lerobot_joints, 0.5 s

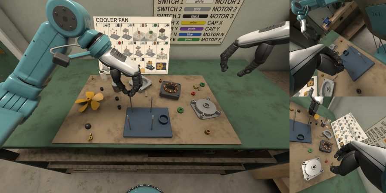R joints 149 71 -115 109 114 -66 -7, 494 -288 202, 0 0 -100, 71 70 0, 30, tips 15 24 124, 23 69 125, 6 69 125. L joints 85 27 -46 106 97 -93 -19, 450 53 148, -3 -2 -100, 9 100 -2, 6, tips 16 -36 124, 24 -57 125, 6 -56 125. Torso joints 189. Base. Head 0 48. Camera 200 0 399, 67 0 -74, 0 -100 0
{"right_j1.pos": 149.2, "right_j2.pos": 70.7, "right_j3.pos": -114.5, "right_j4.pos": 109.4, "right_j5.pos": 114.3, "right_j6.pos": -66.1, "right_j7.pos": -7.2, "right_grip.pos": 31, "right_thumb_x.pos": 14.8, "right_thumb_y.pos": 24.0, "right_thumb_z.pos": 124.0, "right_index_x.pos": 23.4, "right_index_y.pos": 68.9, "right_index_z.pos": 125.4, "right_middle_x.pos": 6.0, "right_middle_y.pos": 69.4, "right_middle_z.pos": 125.1, "left_j1.pos": 84.6, "left_j2.pos": 26.6, "left_j3.pos": -45.6, "left_j4.pos": 106.3, "left_j5.pos": 97.2, "left_j6.pos": -93.0, "left_j7.pos": -18.9, "left_grip.pos": 6, "left_thumb_x.pos": 15.6, "left_thumb_y.pos": -36.0, "left_thumb_z.pos": 124.2, "left_index_x.pos": 24.3, "left_index_y.pos": -56.6, "left_index_z.pos": 124.9, "left_middle_x.pos": 6.3, "left_middle_y.pos": -56.4, "left_middle_z.pos": 125.3, "t1.pos": 188.9, "forward.pos": 0.0, "left.pos": 0.0, "turn_left.pos": 0.0, "pan.pos": 0.0, "tilt.pos": 48.0}

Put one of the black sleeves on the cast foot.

{"right_j1.pos": 149.2, "right_j2.pos": 70.7, "right_j3.pos": -114.5, "right_j4.pos": 109.4, "right_j5.pos": 114.3, "right_j6.pos": -66.1, "right_j7.pos": -7.2, "right_grip.pos": 32, "right_thumb_x.pos": 14.7, "right_thumb_y.pos": 23.8, "right_thumb_z.pos": 124.0, "right_index_x.pos": 23.4, "right_index_y.pos": 69.0, "right_index_z.pos": 125.5, "right_middle_x.pos": 6.0, "right_middle_y.pos": 69.6, "right_middle_z.pos": 125.2, "left_j1.pos": 83.3, "left_j2.pos": 27.1, "left_j3.pos": -45.9, "left_j4.pos": 106.9, "left_j5.pos": 96.5, "left_j6.pos": -92.3, "left_j7.pos": -19.6, "left_grip.pos": 0, "left_thumb_x.pos": 16.1, "left_thumb_y.pos": -48.5, "left_thumb_z.pos": 119.8, "left_index_x.pos": 22.8, "left_index_y.pos": -50.5, "left_index_z.pos": 122.6, "left_middle_x.pos": 6.0, "left_middle_y.pos": -49.9, "left_middle_z.pos": 122.4, "t1.pos": 188.9, "forward.pos": 0.0, "left.pos": 0.1, "turn_left.pos": 0.0, "pan.pos": 0.0, "tilt.pos": 48.0}
